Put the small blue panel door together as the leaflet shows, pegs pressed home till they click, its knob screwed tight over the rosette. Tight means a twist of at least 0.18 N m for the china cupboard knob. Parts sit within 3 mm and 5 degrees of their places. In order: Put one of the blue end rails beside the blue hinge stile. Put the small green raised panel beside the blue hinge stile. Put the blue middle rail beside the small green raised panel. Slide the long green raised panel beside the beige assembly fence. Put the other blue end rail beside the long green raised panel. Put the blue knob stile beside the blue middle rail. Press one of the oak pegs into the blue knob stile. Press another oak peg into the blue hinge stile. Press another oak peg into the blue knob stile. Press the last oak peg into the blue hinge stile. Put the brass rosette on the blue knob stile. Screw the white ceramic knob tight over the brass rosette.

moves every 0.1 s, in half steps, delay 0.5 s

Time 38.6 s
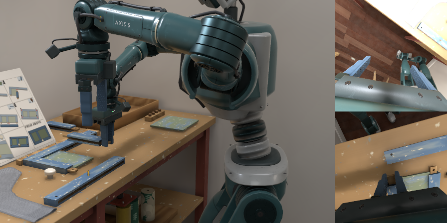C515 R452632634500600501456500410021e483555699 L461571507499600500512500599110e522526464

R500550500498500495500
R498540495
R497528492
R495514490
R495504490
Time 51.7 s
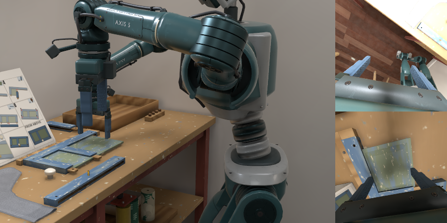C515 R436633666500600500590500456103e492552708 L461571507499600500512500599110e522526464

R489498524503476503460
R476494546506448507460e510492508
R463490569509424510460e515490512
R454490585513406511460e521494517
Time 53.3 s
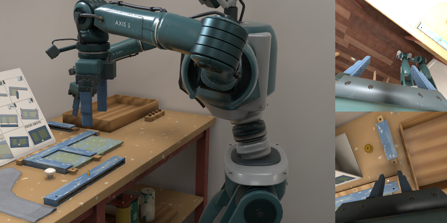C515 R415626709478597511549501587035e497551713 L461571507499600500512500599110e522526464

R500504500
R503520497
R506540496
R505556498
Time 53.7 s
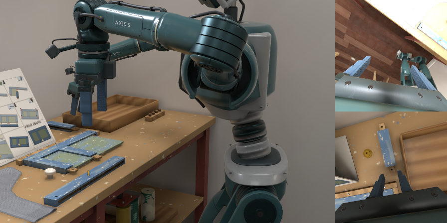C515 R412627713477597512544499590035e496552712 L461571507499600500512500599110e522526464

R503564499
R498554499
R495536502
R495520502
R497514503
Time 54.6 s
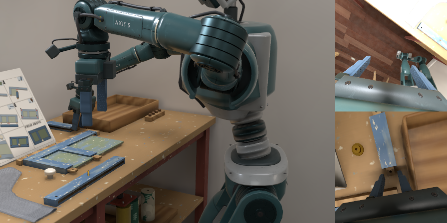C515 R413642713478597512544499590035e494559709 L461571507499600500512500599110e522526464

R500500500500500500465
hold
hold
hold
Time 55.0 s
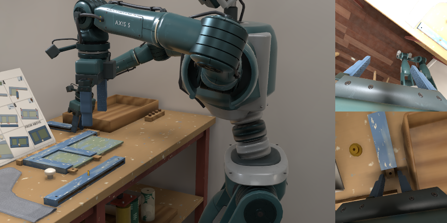C515 R412644713477597512544499590035e493561708 L461571507499600500512500599110e522526464

hold
hold
R500470500
R503438499
R519414490
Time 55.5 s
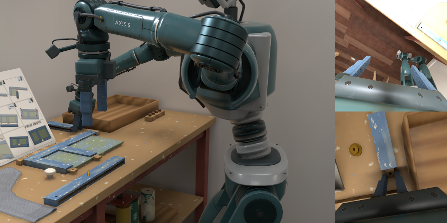C515 R412644713477597512544499590021e493561709 L461571507499600500512500599110e522526464

R542410475
R572438457
R597474443
R610496437e572484536
R611500435
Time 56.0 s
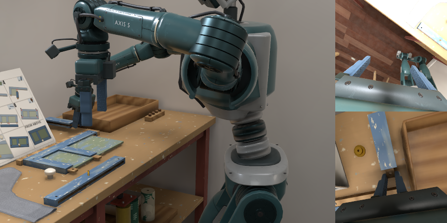C515 R412638713477597512544499590021e495557710 L461571507500600500512500599110e522526464

R611502435
R611502435
R612508436
R608516437
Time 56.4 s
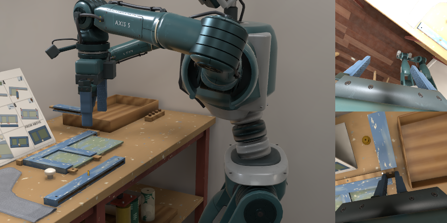C515 R427625704477597512544499590021e508550719 L461571507500600500512500599110e522526464

R589524447e525506507
R569530460
R544526474
R527518485
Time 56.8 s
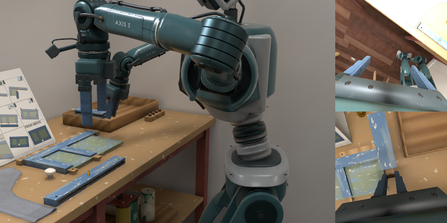C515 R450624690477596512544500590021e522549725 L461571507499600500512500599110e522527464

hold
R503502497
hold
hold
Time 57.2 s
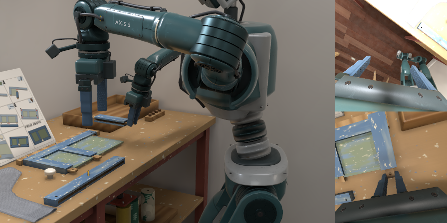C515 R469628679477597512544500590021e528551726 L461571507499600500512500599110e522526464

R500518500499500497500
R499538502497500497500
R499550502497500497500
R501550498497500497500
R498540495499500497500
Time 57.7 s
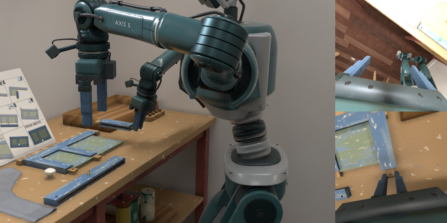C515 R473631677477597512544500590021e528552726 L461571507499600500512500599110e522526464

R497528492
R495514490
R496504488
R495502492
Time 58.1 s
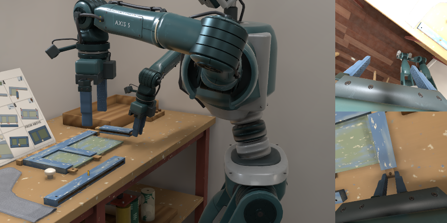C515 R473638677480597510545500590021e526554726 L461571507499600500512500599110e522526464

R496502494
hold
hold
hold
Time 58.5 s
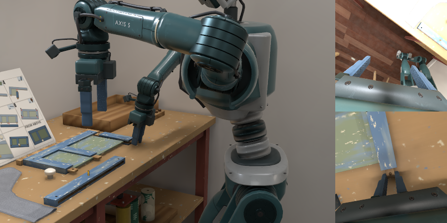C515 R472644676480598510545500589021e521556725 L461571507499600500512500599110e522526464

R498502499
hold
R496500500
R492500503
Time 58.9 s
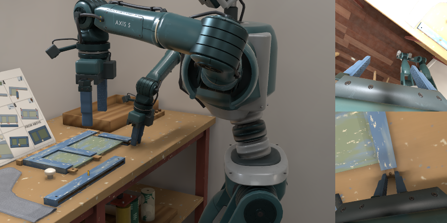C515 R472644674481598510545500589021e520556724 L461571507499600500512500599110e522526464

R484500507
R479500509
R477500510
R479500511
R483500511
R487500506
R492500503
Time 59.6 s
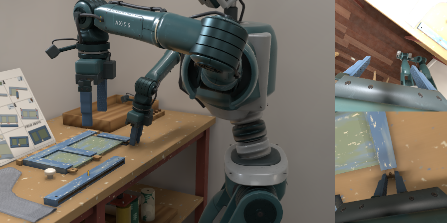C515 R470644675481598510544500590021e519556724 L461571507499600500512500599110e522526464

hold
hold
R500500500500500500500
hold
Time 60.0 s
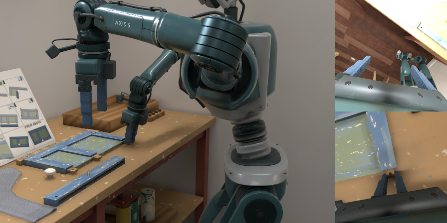C515 R466644677481598510544500590021e518556723 L461571507499600500512500599110e522526464

hold
hold
R500500500500500500512
hold
hold
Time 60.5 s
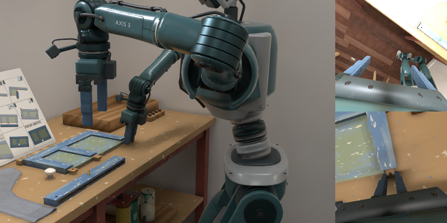C515 R465644677481598509544500590021e518556723 L461571507499600500512500599110e522526464

hold
hold
R497494501
R497486501
R503470499
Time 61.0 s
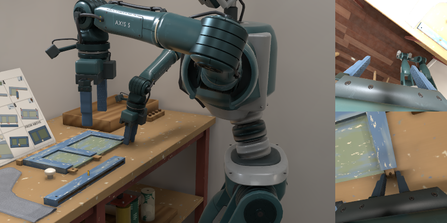C515 R465644677481598509544500590032e518556723 L461571507499600500512500599110e522526464

R505456498
R505452498501500503500
R506458496
R505470498500500500500
R504482500
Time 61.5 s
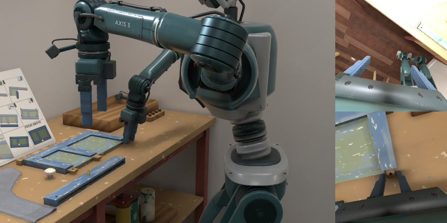C515 R465642677481598509544500590033e518555724 L461571507499600500512500599110e522526464

R500492500
R500498500
hold
hold
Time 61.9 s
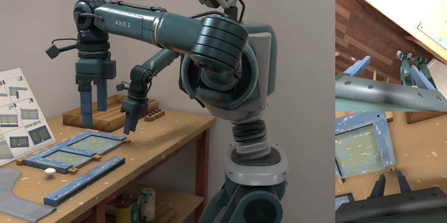C515 R466633677480597510544500590033e522553725 L461571507499600500512500599110e522526464

R485498477502484494521
R469496452504466491500
R451494427503450486500e403484458
R442492411504438484500e387480442
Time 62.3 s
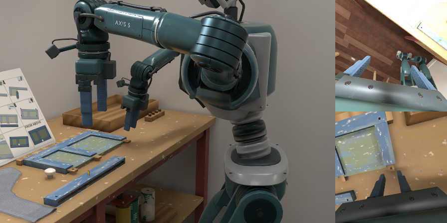C515 R467631677480598510544500590033e523552725 L461571507499600500512500599110e522526464

R439490403502432484500
R437490403500432483500
R437490403499432485500
R440492406499434487500
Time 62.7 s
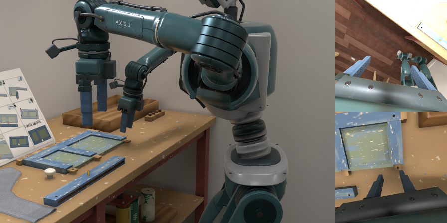C515 R462630670484598508529497596049e516552723 L461571507499600500512500599110e522526464

R452494424497446490500
R465494446497460492500
R483496472497478497500
hold
